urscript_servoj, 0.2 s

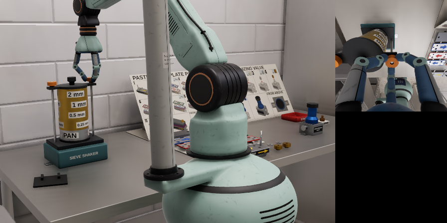R joints -7 32 70 0 75 128, 578 67 290, -1 0 -100, -53 -85 0, 22, tips 0 -16 145, 17 10 146, -18 11 146. Torso joints 317. Base. Camera -766 707 460, 79 -58 -20, -59 -81 0
servoj([-0.1162, 0.5508, 1.2148, -0.0070, 1.3105, 2.2423])
rq_move(216)
set_thumb([0.000, -0.016, 0.145])
set_index([0.017, 0.010, 0.146])
set_middle([-0.018, 0.011, 0.146])
set_torso([0.317])
set_base([0.000, 0.000, 0.0000])

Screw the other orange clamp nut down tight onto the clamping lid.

servoj([-0.1161, 0.5477, 1.2247, -0.0099, 1.2962, 2.7314])
rq_move(242)
set_thumb([-0.001, 0.007, 0.132])
set_index([-0.016, -0.007, 0.122])
set_middle([0.016, -0.009, 0.119])
